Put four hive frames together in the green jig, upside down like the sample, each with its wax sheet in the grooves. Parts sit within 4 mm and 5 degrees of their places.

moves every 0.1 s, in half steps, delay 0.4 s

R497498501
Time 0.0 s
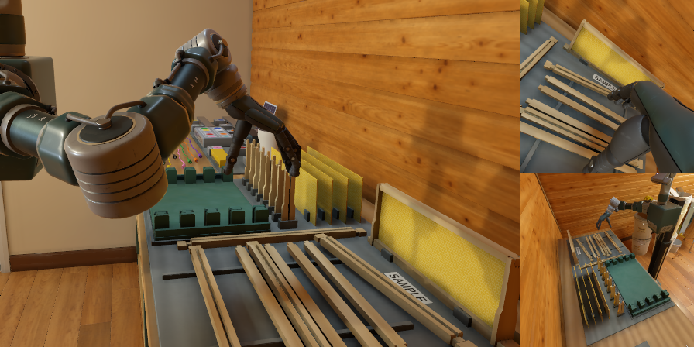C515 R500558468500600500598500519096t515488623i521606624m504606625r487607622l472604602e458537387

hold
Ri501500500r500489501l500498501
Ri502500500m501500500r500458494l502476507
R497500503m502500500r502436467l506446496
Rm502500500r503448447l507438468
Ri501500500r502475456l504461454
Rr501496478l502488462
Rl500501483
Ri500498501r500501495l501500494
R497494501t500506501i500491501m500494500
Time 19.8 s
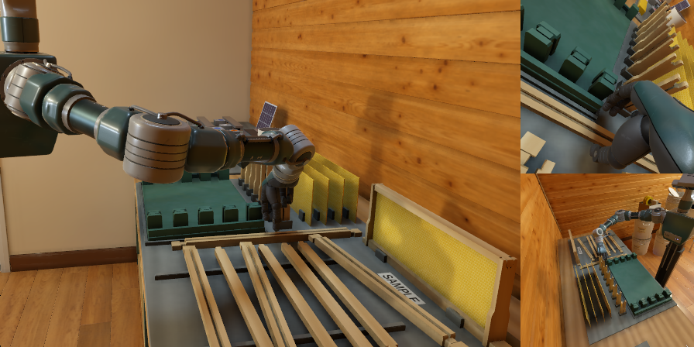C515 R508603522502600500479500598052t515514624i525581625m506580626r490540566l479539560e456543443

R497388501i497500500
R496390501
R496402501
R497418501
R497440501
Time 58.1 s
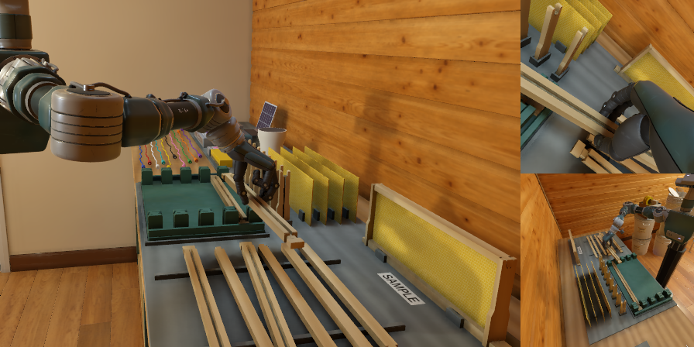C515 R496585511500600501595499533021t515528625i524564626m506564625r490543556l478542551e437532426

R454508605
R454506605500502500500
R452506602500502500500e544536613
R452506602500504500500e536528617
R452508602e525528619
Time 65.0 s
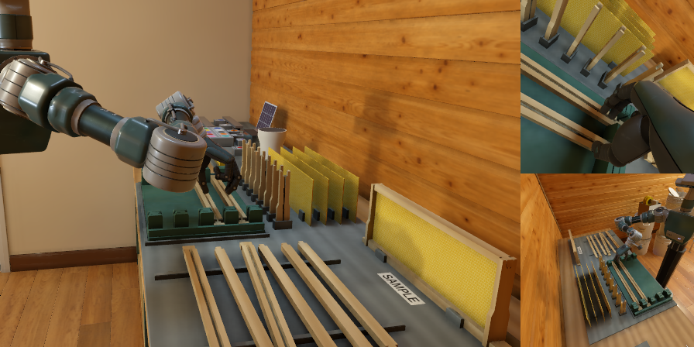C515 R475592546499600497597502523041t515518624i524575626m506575625r490540566l478539559e462553462

R531506397501502498500
R529508396
R530510394500502500500
R532512395500502500500
R531514397501502498500
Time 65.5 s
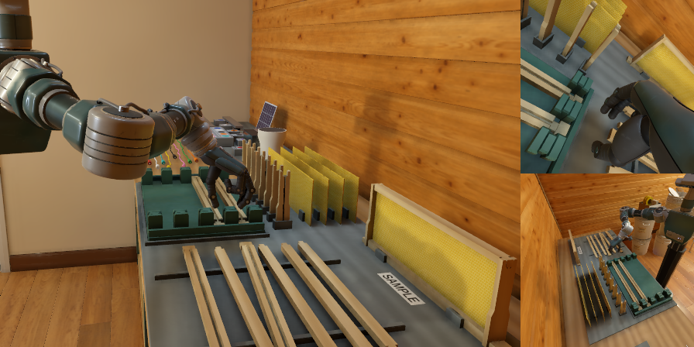C515 R483592517499600498598501521041t515519624i524575626m506575625r490540566l478539559e445540434

R529514396501502498500e440454472
R529512396
R530512398502502501500
R529514398
R527514402501502498500
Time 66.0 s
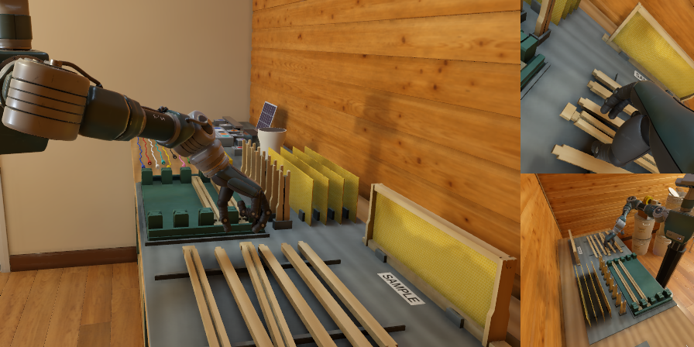C515 R492596489500600499598501519041t515519624i524575626m506575625r490540566l478539559e426523419

R524514417501502498500
R518514437500502500500
R510518463
R503520484
R499514497
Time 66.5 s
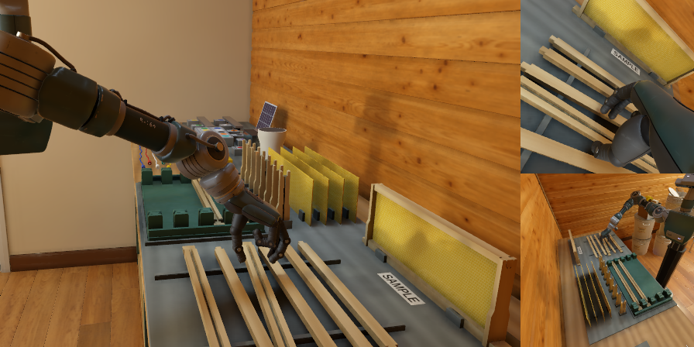C515 R500600462500600500598500518041t515519624i524575626m506575625r490540566l478539559e415514415

hold
R497500503
hold
hold
hold
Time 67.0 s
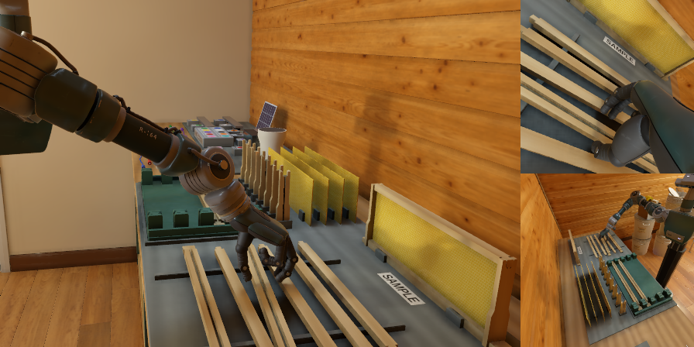C515 R503604454500600500599500517041t515519624i524575626m506575625r490540566l478539559e416514415

R497488501t500495500i500505500m500506500
R497472501
R497448501
R497426503i500502500e475484494
R497406501
R497394501
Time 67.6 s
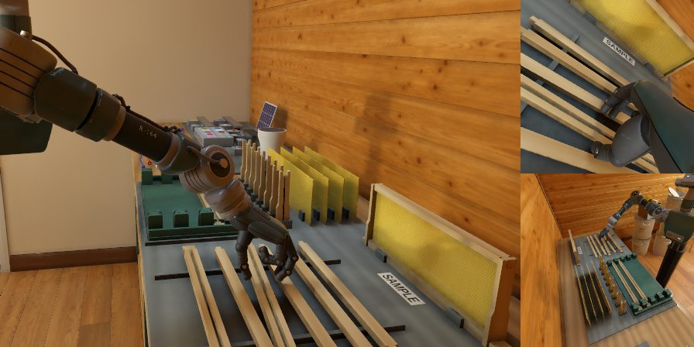C515 R503602455500600500599500517046t515517624i524577626m506577626r490540566l478539559e416514415

R496390501
R497390503
R497400503
R497416501
R499440502502500501500
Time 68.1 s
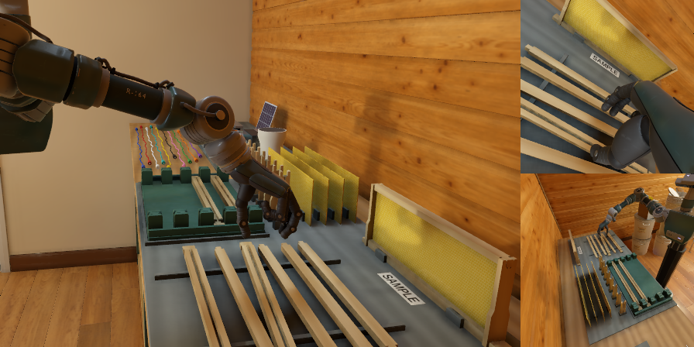C515 R503580455500600500599500517052t515514624i524580626m506581625r490540566l478539559e409508414

R499464502
R499484502
hold
R497498501
hold
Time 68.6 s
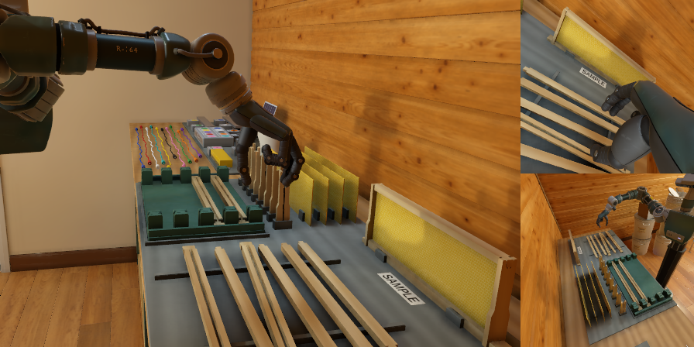C515 R503558455500600500599500517052t515514624i524580626m506581625r490540566l478539559e404505414

R497498501
R497490501e503500499
R499478502e503486499
R499462502e503470499
R497450503e502458501
R497446503e500458500
R497454503e500460500
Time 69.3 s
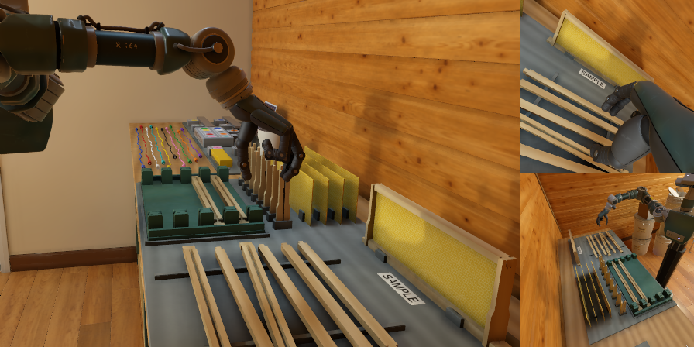C515 R503556454500600500599500517052t515514624i524580626m506581625r490540566l478539559e404505414

R497460501e502462501
R497462501e500464500
R497464501e501466498
R497462501e503462499
R497456501e502456501
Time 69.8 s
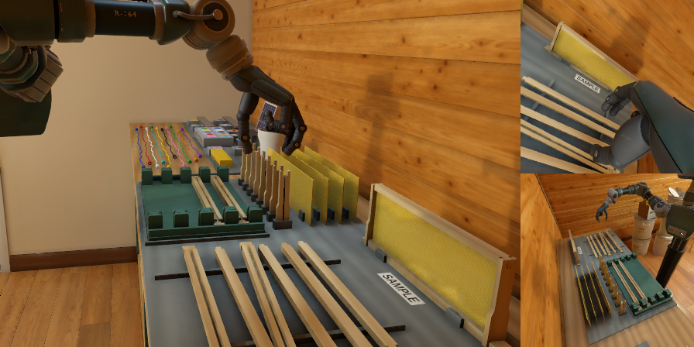C515 R503544455500600500599500517052t515514624i524580626m506581625r490540566l478539559e404495414

R499458504e502458501
R497470503e502462501
R497486501e500474500
Re500492500
hold
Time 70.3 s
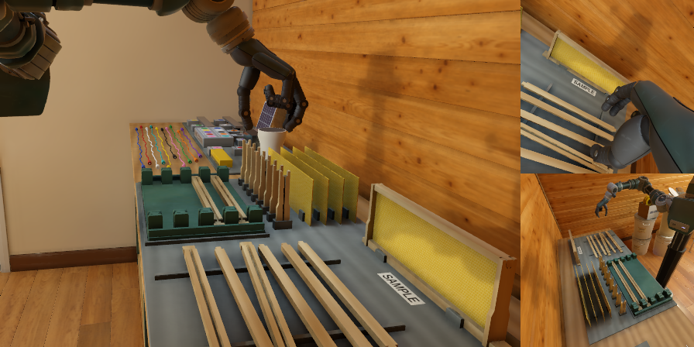C515 R503534454500600500599500517052t515514624i524580626m506581625r490540566l478539559e404485414

hold
hold
hold
R497498503 B503508500
B509520501
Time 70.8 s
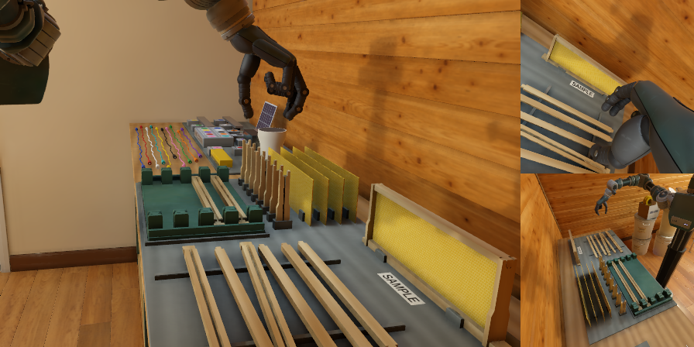C515 R503530454500600500599500517052t515514624i524580626m506581625r490540566l478539559e404479414

B513529502
B512528502
B507516501
hold
hold
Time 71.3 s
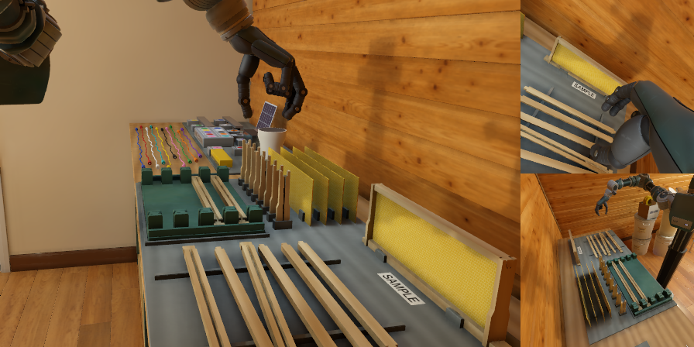C515 R502530459500600501599500517052t515514624i524580626m506581625r490540566l478539559e404479418

hold
hold
hold
hold
hold
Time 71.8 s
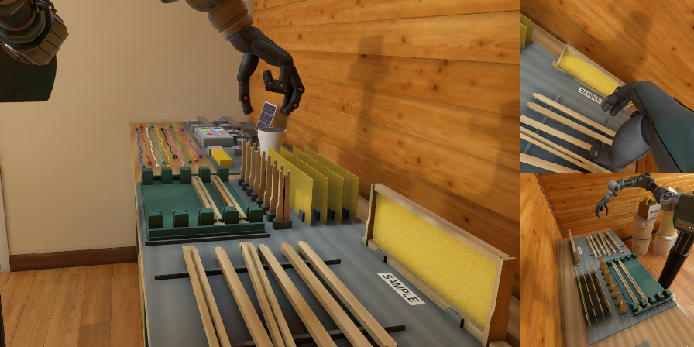C515 R502531466500600500599500517052t515514624i524580626m506581625r490540566l478539559e403479426

hold
hold
hold
R497500501
R499512497
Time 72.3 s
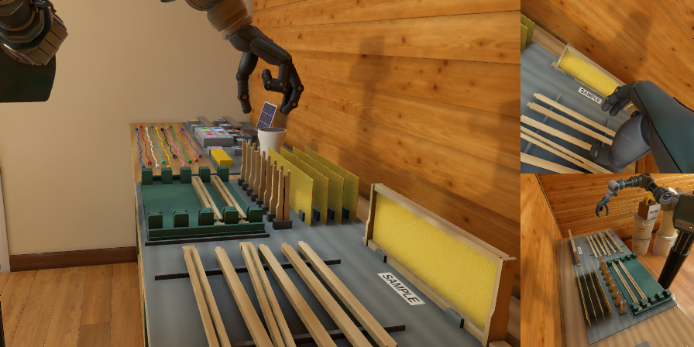C515 R502530467500600500598500517052t515514624i524580626m506581625r490540566l478539559e404479426

R503534484
R507560471e501516496
R506578462e502524494
R502586461e500522494
R495580465e499518496
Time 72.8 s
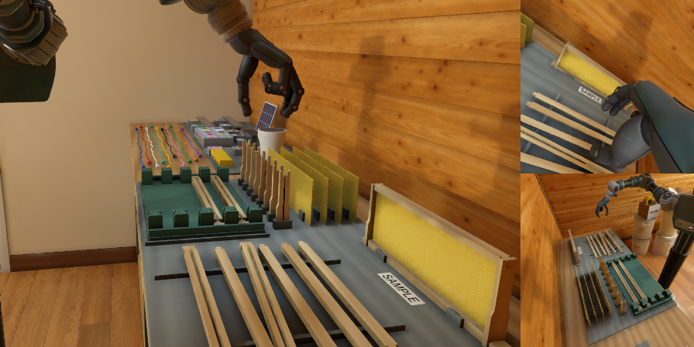C515 R502532466500600500598500517052t515514624i524580626m506581625r490540566l478539559e403479426

R491562474e501512498
R492536485e501510498
R496512494
hold
hold
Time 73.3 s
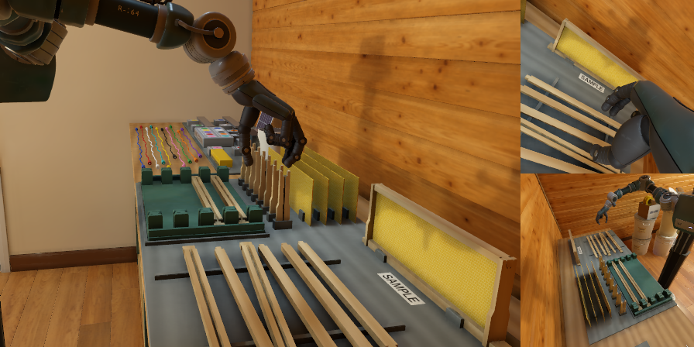C515 R503553456500600501598500517052t515514624i524580626m506581625r490540566l478539559e403484425

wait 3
R499498504
hold
hold
R497500503t500501500i500499500m500499500
R497508503t500506500i500495500m500495500
R497518501
R497538501i500495500m500495500
R499556502t500504500i500495500m500495500
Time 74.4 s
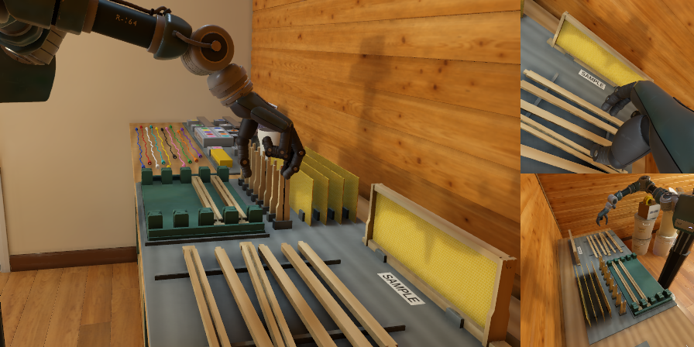C515 R503556455500600500599500517052t515514624i524580626m506581625r490540566l478539559e403485424

R499574504t500499500i500499500m500499500
R497586501t501510498i500494499m500495498r500500499l501500499
R497594501498500499500t500501500i500498500m500498500r500500501l501500500
R497596503t501508499i500495499m500495499r500500499
R497596503t502518496i499490498m500490498r500500498l500500498
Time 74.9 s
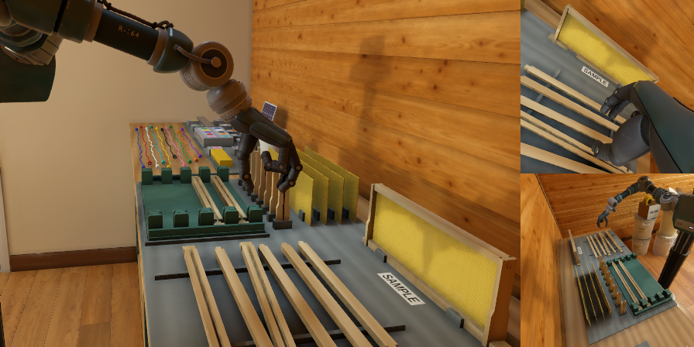C515 R503563455500600500598500517039t515520624i524574626m506574625r490540566l478539559e406485425

R497592503t500498500i500501500m500501500r500500501l500500501
R497580501t499493501r500500501l500500501
R497564501
R497542503m500502501
R497524503
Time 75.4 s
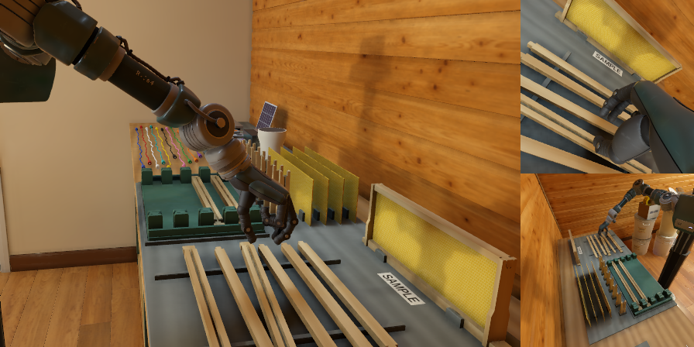C515 R502588455500600500598500518023t516529623i523567624m506568624r490540565l479539559e416492427

R495510503
R496502501
hold
hold
hold
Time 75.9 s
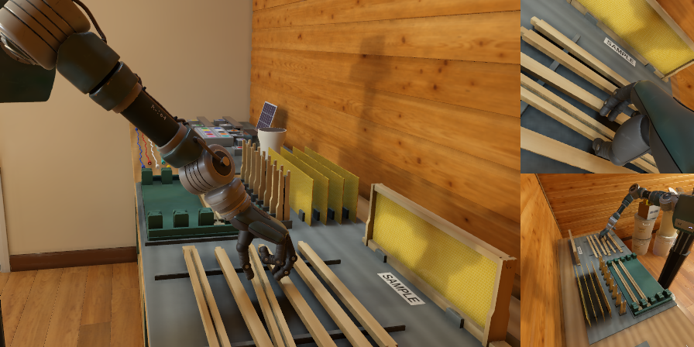C515 R502604455499600500598501518034t515522624i524571625m506571625r490540566l479539560e423498429

hold
R496500501
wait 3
R496524492
R499542485499500497500
R499534489
hold
R496500501
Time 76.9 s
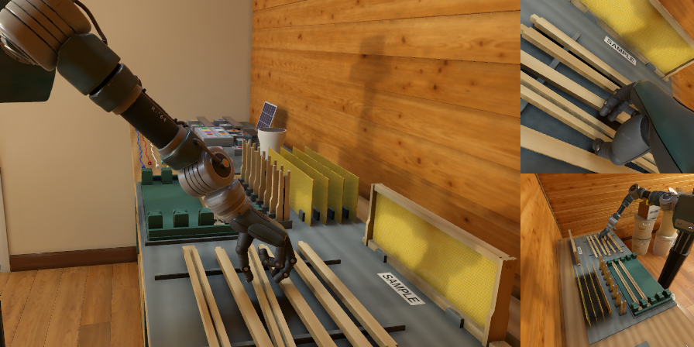C515 R502604455500600500598500518034t515522624i524571625m506571625r490540566l479539560e423498429

Rm500501500
hold
Rt500503500i500497500m500496500
Rt500504500i500496500m500495500
Ri500496500m500495500
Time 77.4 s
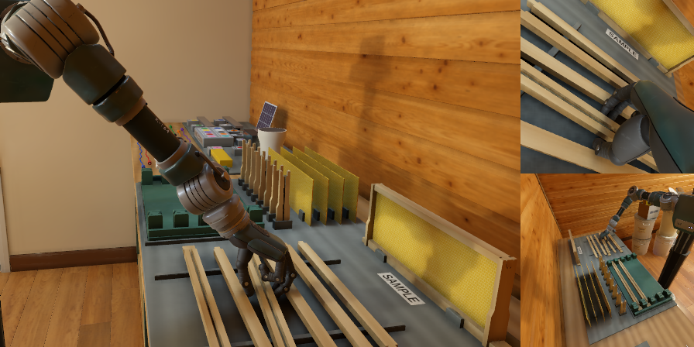C515 R502610452500600499598500518033t515522624i524571625m506571625r490540566l479539560e425501430

Rt500503500i500496500m500495500
Rt500503500i500496500
Rm500499500
Rt501509498i499496499m500495498r500500499l500500499
Rt503525491i498489496m499488494r500500497l500500497
Rt505538483i497482493m499481491
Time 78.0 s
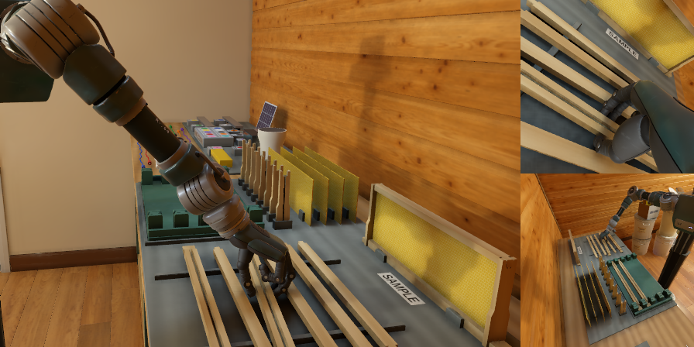C515 R503610452500600499598500518024t515526624i524566625m506565626r490540566l479539560e425501430

Rt505539482i498481493m499481491r500500497
Ri498480492m499480490r500500497l501501498
Rt504537483m499480491l501501498
Rt503534486i497482494m499482492r500500497l501501498
Rt503530488i498485495m499484493r500500497l500500498
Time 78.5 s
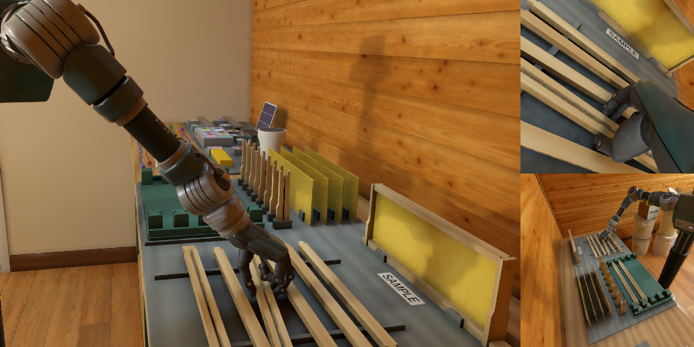C515 R502610452500600499598500518020t515529623i523564625m506564625r490540563l479539557e425501430

R495496503t502526490i498488496m498486494l500500498
R495486503t502522493i499490497m498489496r500501497l500500498
R494472504t502518495i499492498m498490497l500501498
R489460515t502516496i499492498m499491497
R481452532t502515496i499493498r499501499l500501498
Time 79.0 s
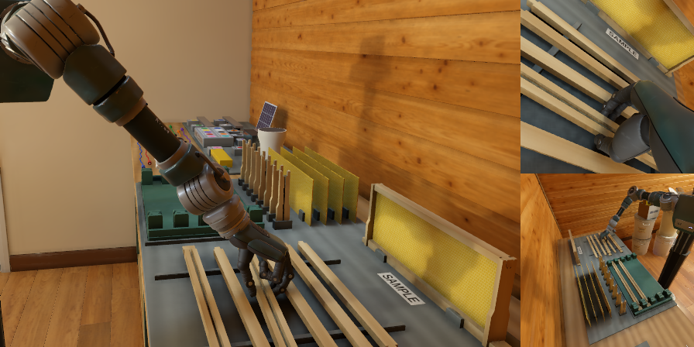C515 R502610452500600499598500518020t515529624i524563625m507564625r490540559l479540554e425501430

R473448557t501514496m500492497
R466450573i499494498m500493497r500501499e474492490
R460454586500498500500t501515496i499493498m500492497r500502499e478500491
R457460595t501517495i499492498m499491496e485506493
R455468601500498500500t501519494i499491497m499490496e502506501
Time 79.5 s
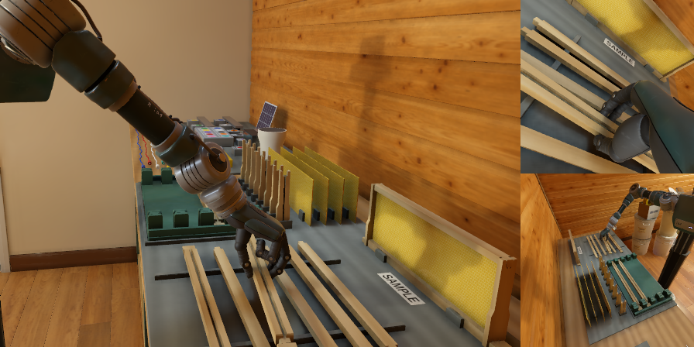C515 R501601457501600499598500518021t515528624i524564625m506564626r490541557l478542551e421497429

R455478601500496500500e513510504
R454484603
R454488603t502520494
R454494605500498500500t502521493i498491497m500489495
R454498605
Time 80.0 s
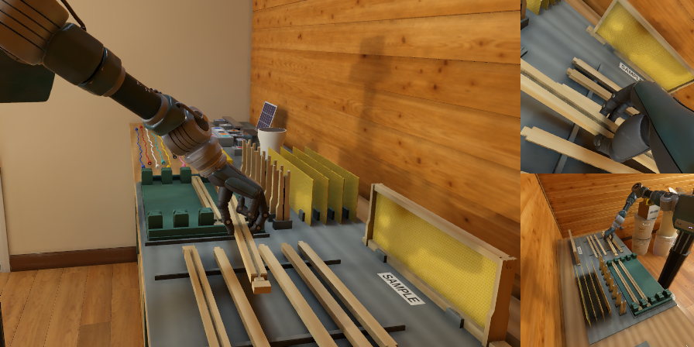C515 R490590481501600499598499519021t515528624i524564625m506564625r490543556l478542551e416497427

R454502605500498500500
R454502605t502522493i499490497
R454502605502498501500
R452502602e574540570
R452504602500498500500
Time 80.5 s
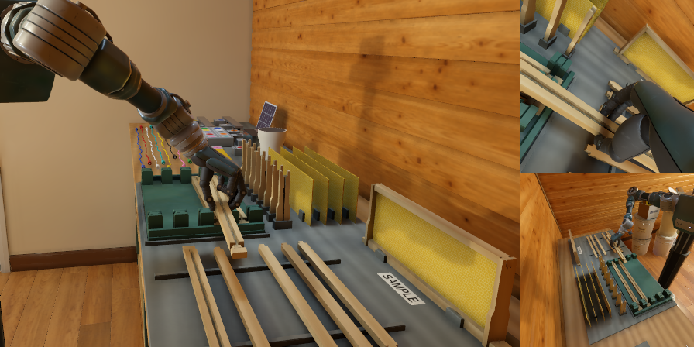C515 R478589508501600499598499521020t515528624i523564625m507564625r490543556l478542551e427502432

R454502605500496500500
R452502604t502520493i498491497
R452502604e559544609
R452502604500498500500
R452502602t502521493
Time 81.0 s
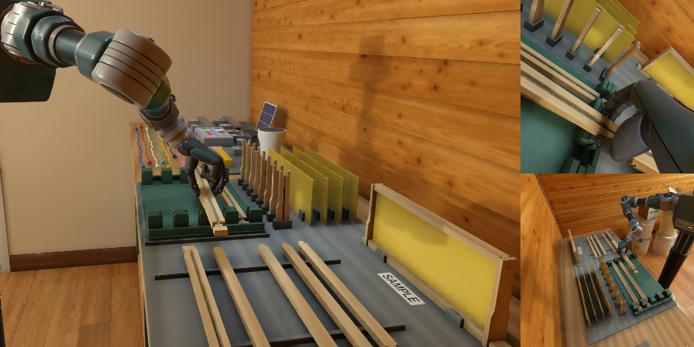C515 R467590535501600500597499523020t515528624i524563625m507564625r490543556l478542551e448514449

R451502600500498500500t502523492i499490497e525540617
R454502597e518532615
R460502584500498500500
R469502564
R480508536
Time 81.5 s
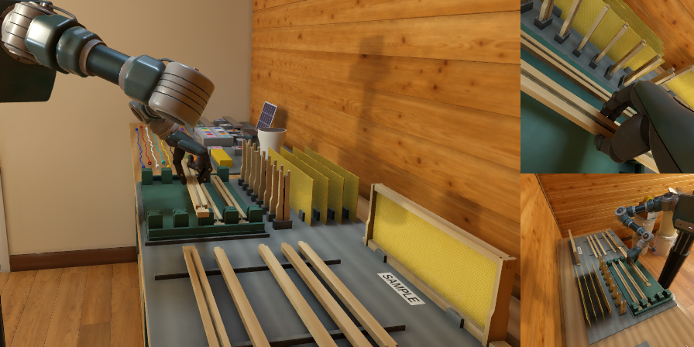C515 R455591563500600499597500524020t515528624i523564625m507564625r490543556l478542551e463527479

R491512516
R496508505
R497502501
hold
hold
